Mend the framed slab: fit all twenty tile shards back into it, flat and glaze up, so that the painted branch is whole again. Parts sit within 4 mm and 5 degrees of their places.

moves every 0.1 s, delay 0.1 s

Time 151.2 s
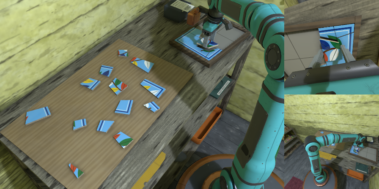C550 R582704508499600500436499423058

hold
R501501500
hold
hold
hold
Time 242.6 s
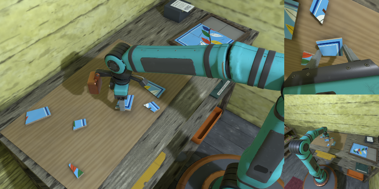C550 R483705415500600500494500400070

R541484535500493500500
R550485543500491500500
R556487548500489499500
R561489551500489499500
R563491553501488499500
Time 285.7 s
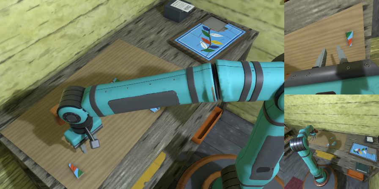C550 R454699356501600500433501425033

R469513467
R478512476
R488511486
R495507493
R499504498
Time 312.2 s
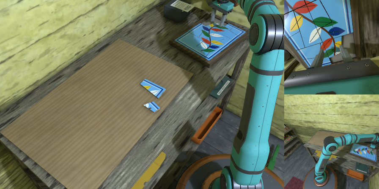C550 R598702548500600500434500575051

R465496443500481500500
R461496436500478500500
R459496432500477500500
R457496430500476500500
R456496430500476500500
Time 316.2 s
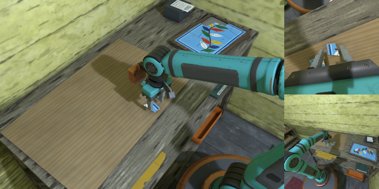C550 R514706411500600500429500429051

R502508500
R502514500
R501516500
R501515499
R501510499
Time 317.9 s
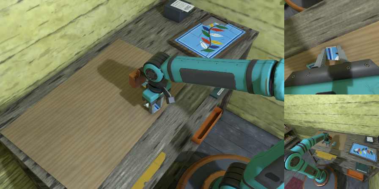C550 R514712411500600500429500429035

R501484500
R500487499
hold
hold
hold
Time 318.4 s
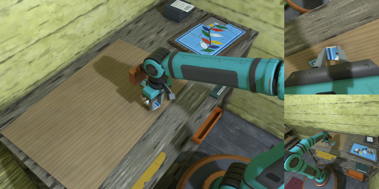C550 R514708411500600500429500429035

R502496501
R504492504
R508487511
R514484520
R522483532
R530484543500499500500
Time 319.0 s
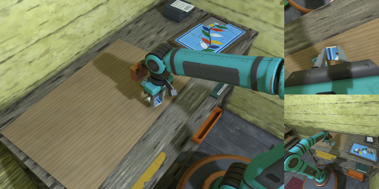C550 R516704414500600500429500429035

R538486553
R542487560
R546489564501499499500
R547491566501498499500
R548492568
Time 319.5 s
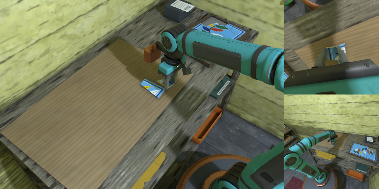C550 R531699436499600499430499429035

R548494568501498499500
R548494569
R548496568
R548497569501499499500
R548497568501498499500
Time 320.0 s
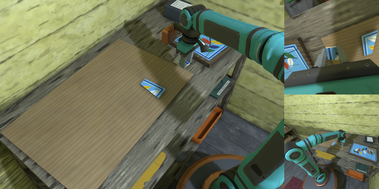C550 R550696464499600499431499427035

R548498569
R548498568
R548499568501499499500
R548500568
R548501568501498500500
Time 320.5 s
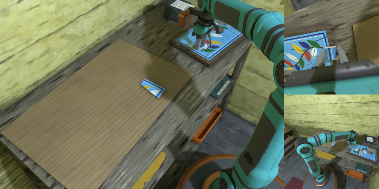C550 R569696493500600499433499426035

R547502568
R547503568
R547504568500499499500
R547505567500498499500
R546506567
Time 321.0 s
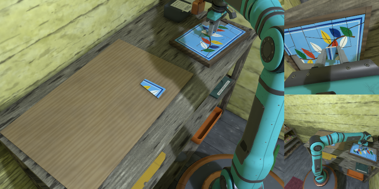C550 R588697522499600499434499425035

R544507564
R541509560501499499500
R537511552
R531512544
R524511533501499500500
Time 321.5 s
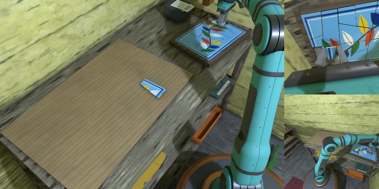C550 R608701550500600499435500424035

R516511523
R509509512
R504506505
hold
hold
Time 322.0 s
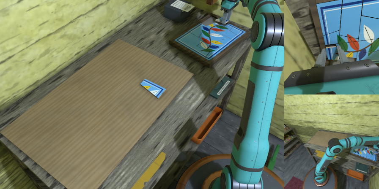C550 R613706558500600500436500423035

hold
R500499499
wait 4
R500498498
hold
hold
R500499498
R500502499
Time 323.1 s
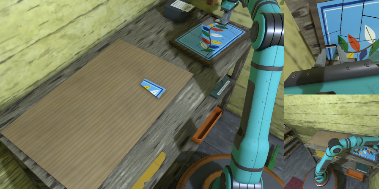C550 R613706558500600500436500423035

R500503499
R500505499
R501504498
R502503497
R502501497
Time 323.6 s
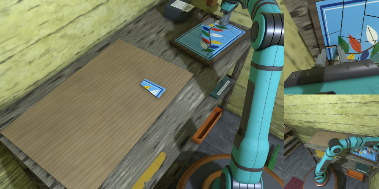C550 R613708558500600500436500423035

R502500497
hold
hold
hold
R500498499500500500510
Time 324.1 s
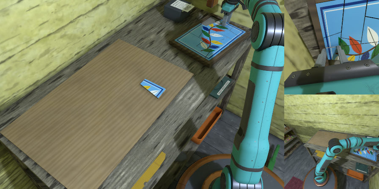C550 R614709558500600500436500423035

R500498499500500500506
R500497499
R500492499
R500486499
R500481499
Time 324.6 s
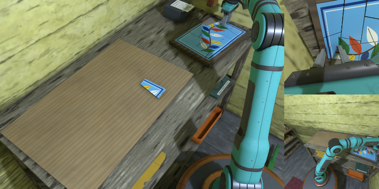C550 R614708558500600500436500423041

R500481499
R500486499
hold
hold
hold
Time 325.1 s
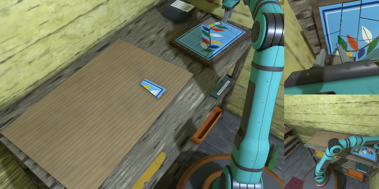C550 R614703558500600500436500423041

hold
R498499498500500500460
R497501498
R495505497
R495509497
R496510497
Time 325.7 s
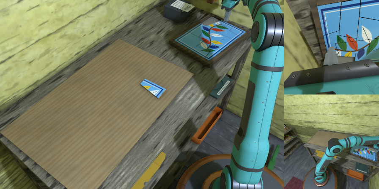C550 R613704558500600500436500423000

R498508498
R500505499
hold
R500501499
R500502499
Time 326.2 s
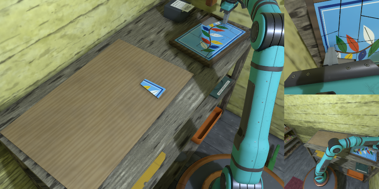C550 R612707557500600500436500423000

R500503499
R500503499
R500503499
R500502498
R500502498
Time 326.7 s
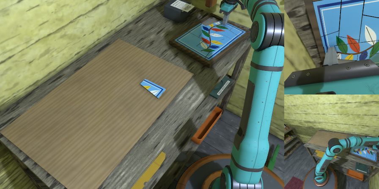C550 R612709558500600500436500423000

hold
hold
R500500499
hold
hold
R500500500
R500500500500499500500
R500500501
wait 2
R499499500
hold
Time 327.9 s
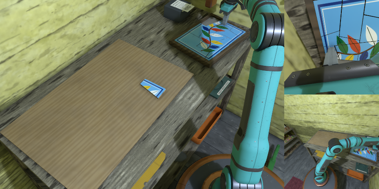C550 R612709558500600500437500422000

R499497500
R500495499
R500492499
R500486498
R500482499
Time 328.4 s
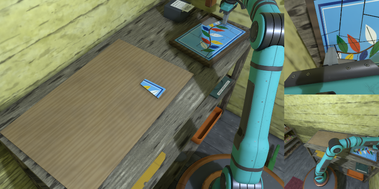C550 R612708558500600500437500422000

R500482499
R500486499
hold
hold
R500497499
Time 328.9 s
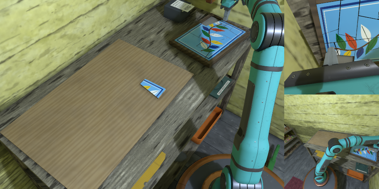C550 R612703558500600500437500422000

hold
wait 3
R499495497500500500540
R497491494500500500540
R490486487501500500540
R483483479501500500538
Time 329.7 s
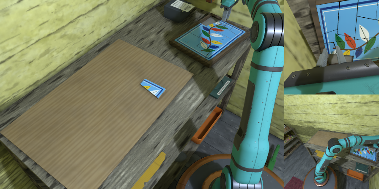C550 R611701557500600500437500422038

R472482467
R463484457
R454486448
R450487442
R446489438
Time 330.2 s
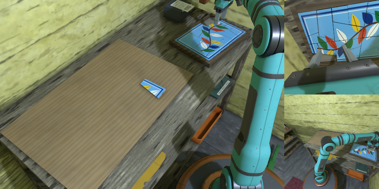C550 R598695542500600501437501422065

R445491436
R444494435
R444495435499501500500
R444496435
R444497435
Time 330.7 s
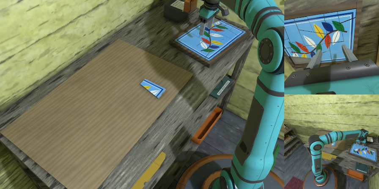C550 R575693516501600500437501423065

R444498435
R444499435500500501500
R444501435
R444502435
R444503435
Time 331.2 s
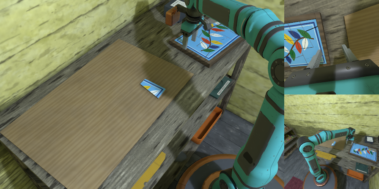C550 R552693489501600500436501423065

R444504435
R444506436
R444507437499501501500
R446509439
R449512442
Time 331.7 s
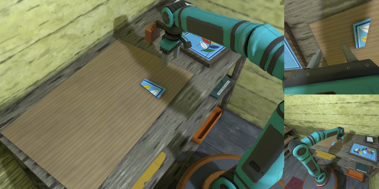C550 R529696462501600500436501423065

R455514448
R462516455
R471517467
R480516478
R489513488
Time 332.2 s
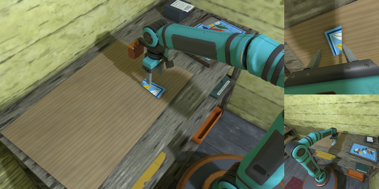C550 R513702443500600500436500423065

R495509494
hold
hold
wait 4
R501499500
hold
